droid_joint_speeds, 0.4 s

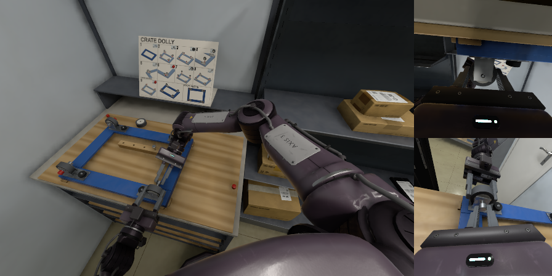R joints 81 9 -116 53 -48 70 -11, 463 50 81, -60 66 -46, 51 76 41, 16. L joints 43 53 -120 113 64 -6 43, 424 77 80, 83 -56 -7, 56 83 0, 58. Torso joints 772. Base. Camera 131 -26 642, 63 -23 -74, -34 -94 0

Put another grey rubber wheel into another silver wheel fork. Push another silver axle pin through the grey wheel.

[-0.01, 0.02, 0.02, 0.03, -0.01, -0.03, 0.00, 1.00, 0.00, 0.00, 0.00, 0.00, 0.00, 0.00, 0.00, 0.56, 0.000, 0.000, 0.000, 0.000]
